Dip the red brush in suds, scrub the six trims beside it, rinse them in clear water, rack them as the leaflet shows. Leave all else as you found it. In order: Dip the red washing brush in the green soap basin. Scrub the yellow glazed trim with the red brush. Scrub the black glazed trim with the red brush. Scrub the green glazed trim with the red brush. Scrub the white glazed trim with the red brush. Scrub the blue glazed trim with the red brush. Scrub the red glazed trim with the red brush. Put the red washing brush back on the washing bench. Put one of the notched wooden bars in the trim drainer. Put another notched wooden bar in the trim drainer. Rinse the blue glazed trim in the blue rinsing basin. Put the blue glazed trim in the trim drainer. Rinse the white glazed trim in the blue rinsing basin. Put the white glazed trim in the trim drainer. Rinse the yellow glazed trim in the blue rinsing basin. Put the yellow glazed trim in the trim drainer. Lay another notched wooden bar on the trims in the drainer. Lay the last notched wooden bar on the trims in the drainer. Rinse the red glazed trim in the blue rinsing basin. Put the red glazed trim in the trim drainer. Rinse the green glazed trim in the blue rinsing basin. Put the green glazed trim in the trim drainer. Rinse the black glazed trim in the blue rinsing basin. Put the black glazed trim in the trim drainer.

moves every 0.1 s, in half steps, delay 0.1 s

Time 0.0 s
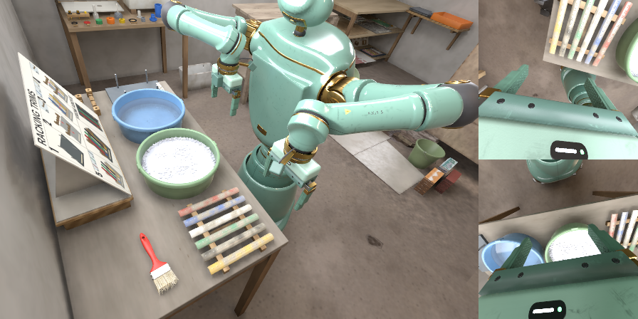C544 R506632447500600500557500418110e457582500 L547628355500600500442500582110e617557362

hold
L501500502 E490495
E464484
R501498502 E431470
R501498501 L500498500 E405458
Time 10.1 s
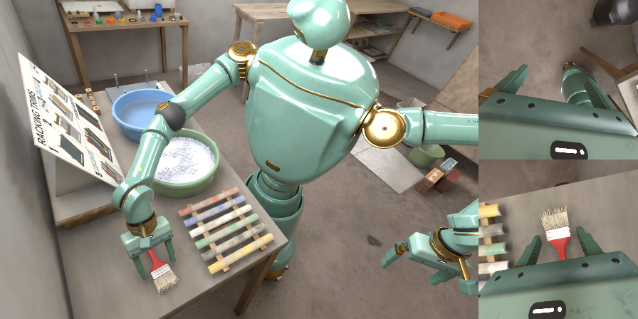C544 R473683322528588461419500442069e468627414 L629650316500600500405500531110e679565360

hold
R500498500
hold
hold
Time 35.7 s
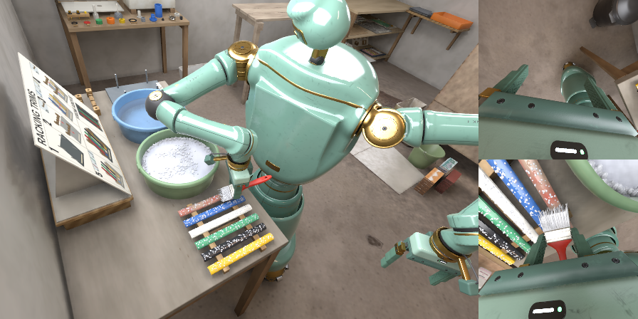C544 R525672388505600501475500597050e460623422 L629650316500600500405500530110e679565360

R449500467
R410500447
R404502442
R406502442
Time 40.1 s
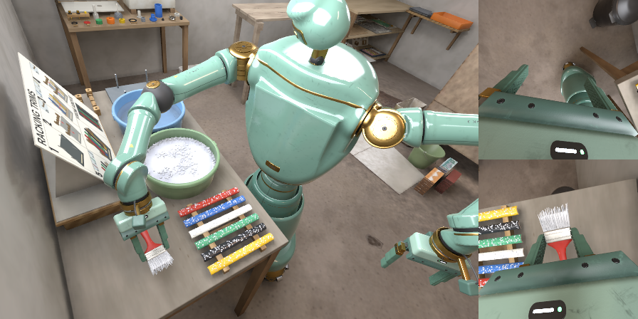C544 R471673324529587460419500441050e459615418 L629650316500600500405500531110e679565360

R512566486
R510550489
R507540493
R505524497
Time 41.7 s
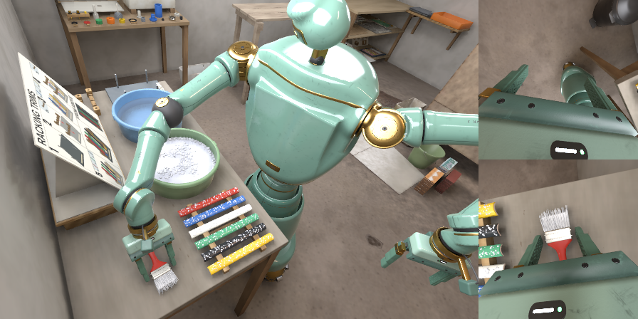C544 R473682322529587460419500441064e464621415 L629650316500600500405500530110e679565360

R487422520
R484410524500502500497
R480408535502508500500
R475418551504516499495
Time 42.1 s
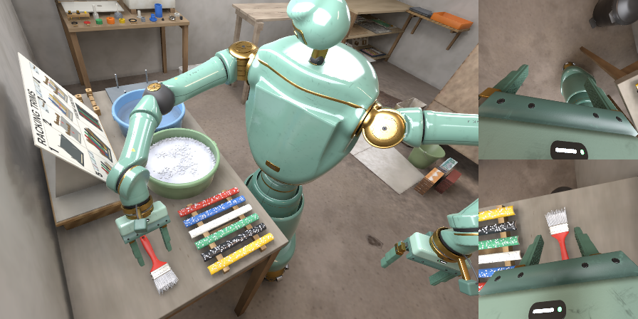C544 R469662329527587459416500445056e456612422 L629650316499600500405499530110e679565360

R468444572506532499500e451476575
R463472589508548501493e452490591
R461492599510556500500
R463500603510558500495
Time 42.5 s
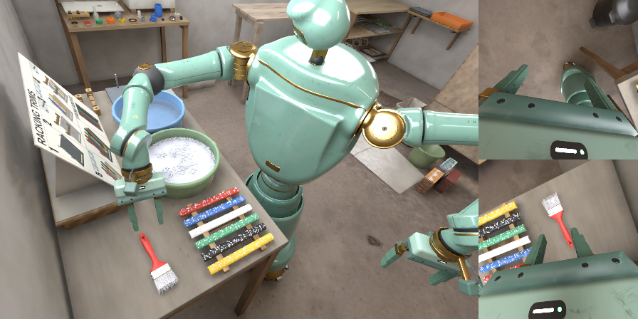C544 R462656345514589457404501472049e446608440 L629650316499600500405499530110e679565360

R463504603510558500500
R458504605510560500496
R456502604511560498500
R456502604511560496497
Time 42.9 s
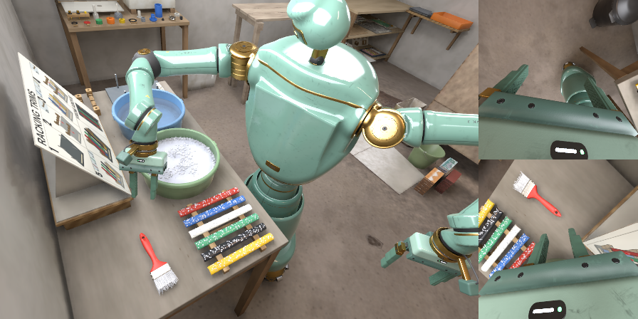C544 R454656367496592460401502516040e442606460 L629650316499600500405499530110e679565360

R455502602511560496500
R453504602509562495500
R451502601509562493500
R449502601508560491500
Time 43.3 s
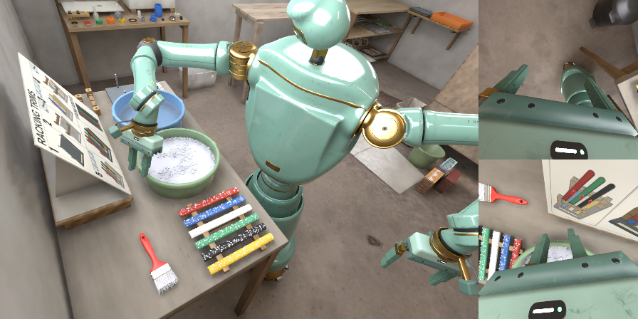C544 R444656389484594470418504557037e442604476 L629650316499600500405499530110e679565360

R447502601508560491500
R447502599508562491500
R447502597506562491500
R447502597506560491500
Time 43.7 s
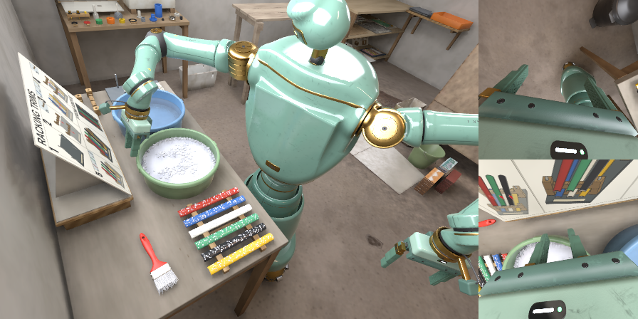C544 R433657410479596482451506587037e446602491 L629650316499600500405499530110e679565360

R447502601506562491500
R447500597506560491500
R446500596504560490500
R446502592503560492500
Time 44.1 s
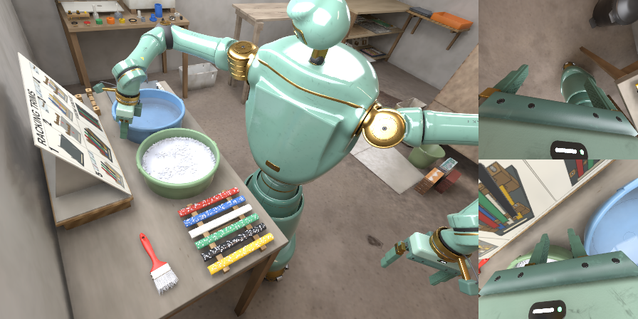C544 R420657433482598495501505600037e451599503 L629650316499600500405499530110e679565360

R446500592503560492500
R445500590502560490500
R443500590499560492500
R441500588499560492500
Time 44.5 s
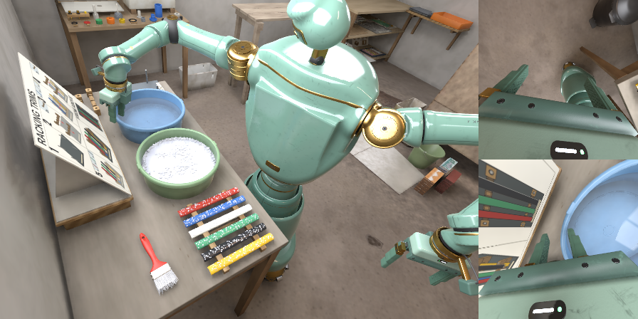C544 R408657453488599502545504589037e455596510 L629650316499600500405500530110e679565360

R441500586499560492500
R439500585497560493500
R438500583497560493500
R436500583495560493500
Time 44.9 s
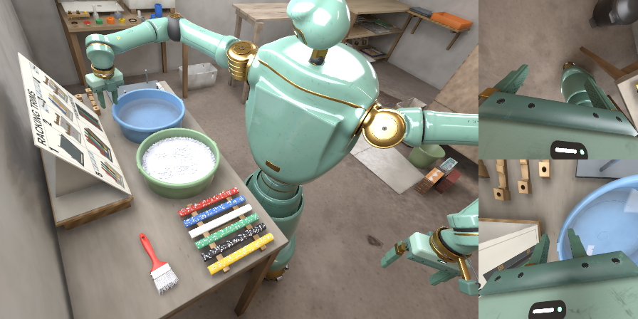C544 R395657471495600504580501561037e456596512 L629650316499600500405499530110e679565360

R434500580495560495500
R437500575495556495500
R447500562497548495500
R460500544498534498500
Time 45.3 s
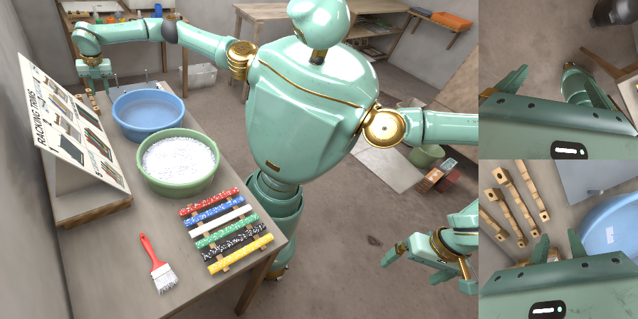C544 R384657485500600500596500529037e453598507 L629650316499600500405500530110e679565360

R478498523500518500500
hold
R498498500500500502500
hold
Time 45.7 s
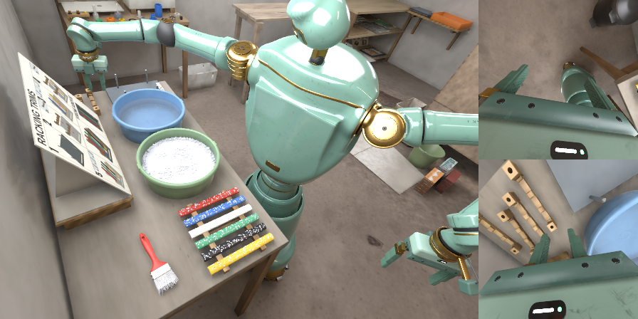C544 R381657488500600500598500521037e451599504 L629650316500600500405500530110e679565360

R500500500
hold
B499495503
B497487509
B494478515
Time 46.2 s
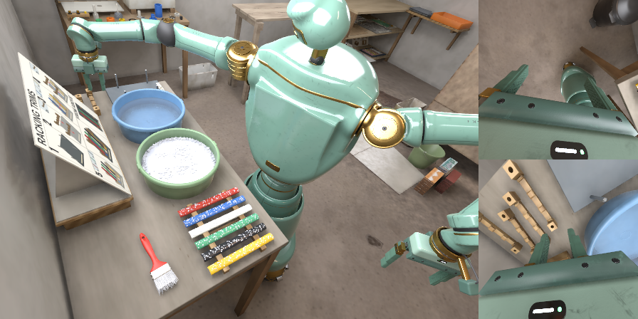C544 R380657487500600500598500522037e449599505 L629650317499600500405499530110e678565363

B492470520
B491464524
B490459527
B489456528
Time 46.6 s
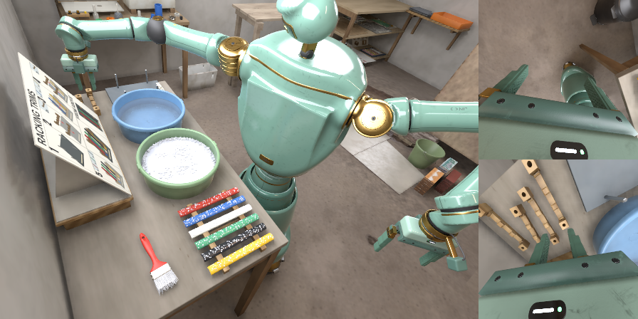C544 R369657486500600500596500528037e436599508 L628650332499600500403499524110e674565382

B489457528
B490460526
B491464524
B492470519
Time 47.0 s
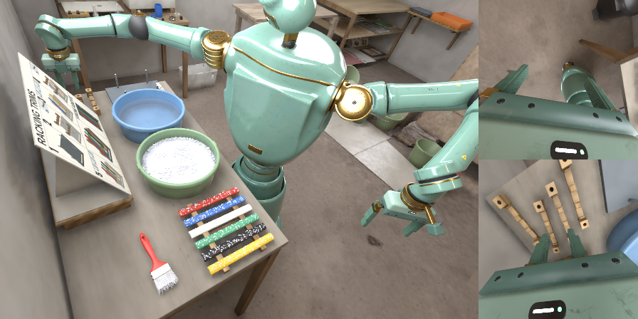C544 R355657483500600500593500536037e420599510 L625650350500600500401500516110e668565403

B494478514
B497487508
hold
hold
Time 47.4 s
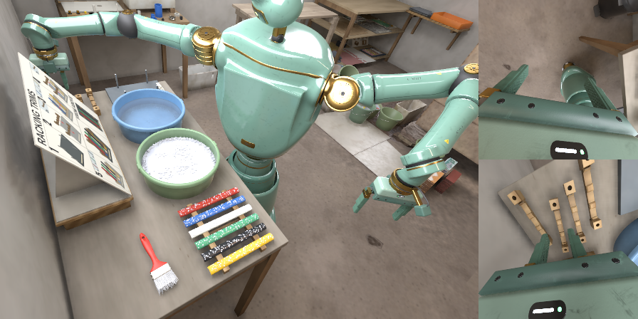C544 R348657481500600500592500539037e414599510 L624650359500600500401500512110e665565411

hold
hold
hold
hold
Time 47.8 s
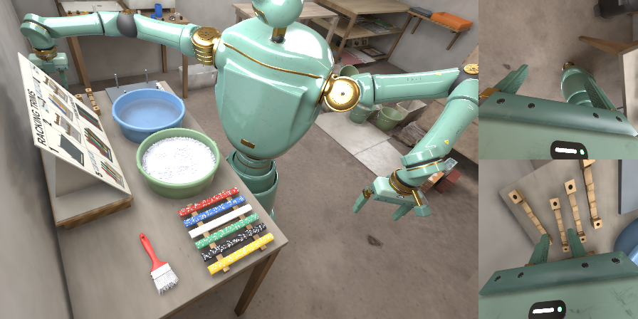C544 R348657481500600500592500539037e414599510 L624650358500600500401500512110e665565410

hold
hold
hold
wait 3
R505522493
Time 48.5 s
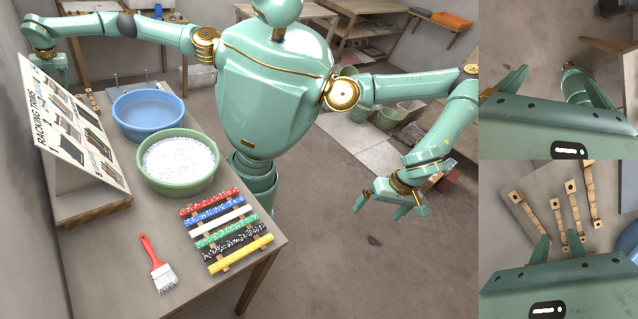C544 R349657481500600500592500539037e414599510 L624650358500600500401500512110e665565410

R510548484
R515570476
R516580474
R514578480
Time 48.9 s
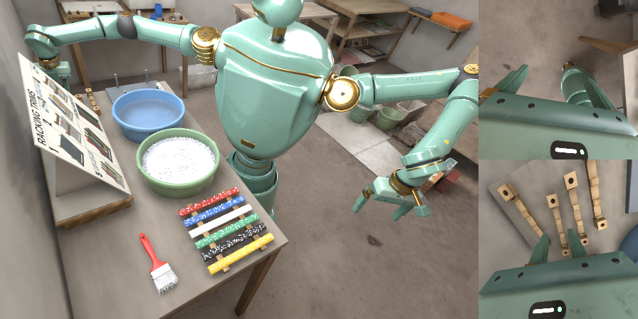C544 R351671477500600500592500539037e414601509 L624650358500600500401500512110e665565410

R509568486
R505556493
R501544496
R500524500
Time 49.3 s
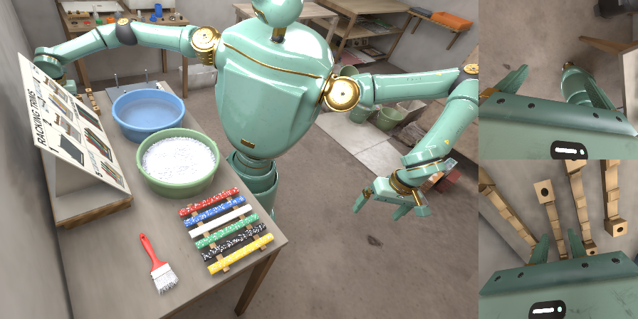C544 R352683475500600500592500539037e413606505 L624650358500600500401500512110e665565410

hold
hold
hold
R500498500500500500463
